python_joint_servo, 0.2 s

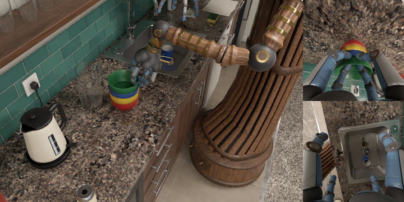R joints 83 74 -115 147 -127 79 -13, 420 -248 295, 20 15 -97, -13 -98 -17, 195, tips 0 -110 179, 109 0 179, 0 109 179, -109 0 179. L joints 36 39 -78 91 27 -79 -13, 754 78 147, 36 -8 -93, -47 84 -26, 26, tips 0 24 179, 23 1 178, -1 -22 178, -23 -1 178. Torso joints 661. Camera 1047 1095 1012, -24 -68 -69, -94 33 1
right.servo_j([1.444, 1.287, -2.014, 2.569, -2.225, 1.373, -0.221])
right.gripper.move(0.195)
right.move_thumb(0.000, -0.110, 0.179)
right.move_index(0.109, 0.000, 0.179)
right.move_middle(0.000, 0.109, 0.179)
right.move_ring(-0.109, 0.000, 0.179)
left.servo_j([0.626, 0.684, -1.360, 1.580, 0.474, -1.387, -0.232])
left.gripper.move(0.026)
left.move_thumb(0.000, 0.024, 0.179)
left.move_index(0.023, 0.001, 0.178)
left.move_middle(-0.001, -0.022, 0.178)
left.move_ring(-0.023, -0.001, 0.178)
torso.move(0.661)

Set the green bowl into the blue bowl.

left.gripper.move(0.030)
left.move_thumb(0.000, 0.025, 0.179)
left.move_index(0.026, 0.000, 0.179)
left.move_middle(0.000, -0.024, 0.179)
left.move_ring(-0.024, 0.000, 0.179)
